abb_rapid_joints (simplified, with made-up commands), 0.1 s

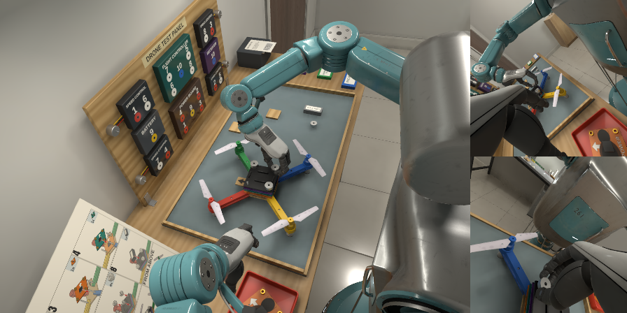R joints 115 26 -106 85 135 -92 -109, 465 -119 99, 1 -1 -100, -96 28 -1, 13, tips 15 33 124, 24 62 125, 6 61 125. L joints 133 71 -103 128 124 -62 -32, 395 195 182, 0 0 -100, -8 100 0, 96, tips 15 12 123, 21 -104 125, 4 -106 125. Torso joints 169. Base. Camera 234 378 778, 38 -54 -75, -88 -47 -11
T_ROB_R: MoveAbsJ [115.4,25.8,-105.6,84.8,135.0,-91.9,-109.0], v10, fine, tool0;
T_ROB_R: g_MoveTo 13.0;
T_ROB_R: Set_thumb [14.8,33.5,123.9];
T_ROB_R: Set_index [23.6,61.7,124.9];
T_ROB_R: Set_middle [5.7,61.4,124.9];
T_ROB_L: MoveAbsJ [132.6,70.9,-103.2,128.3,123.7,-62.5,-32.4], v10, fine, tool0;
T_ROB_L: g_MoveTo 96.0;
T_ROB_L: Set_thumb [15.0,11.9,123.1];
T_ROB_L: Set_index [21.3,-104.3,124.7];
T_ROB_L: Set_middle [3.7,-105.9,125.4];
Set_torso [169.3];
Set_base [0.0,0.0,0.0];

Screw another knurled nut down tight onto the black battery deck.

T_ROB_R: MoveAbsJ [117.4,36.1,-107.6,94.7,136.4,-73.4,-86.1], v500, fine, tool0;
T_ROB_R: g_MoveTo 0.0;
T_ROB_R: Set_thumb [16.0,43.6,120.9];
T_ROB_R: Set_index [22.7,57.3,124.0];
T_ROB_R: Set_middle [6.1,56.4,123.0];
T_ROB_L: MoveAbsJ [132.6,70.9,-103.2,128.2,123.7,-62.5,-32.5], v10, fine, tool0;
T_ROB_L: Set_thumb [15.2,11.6,123.2];
T_ROB_L: Set_index [21.3,-105.5,124.4];
T_ROB_L: Set_middle [3.8,-105.4,125.4];
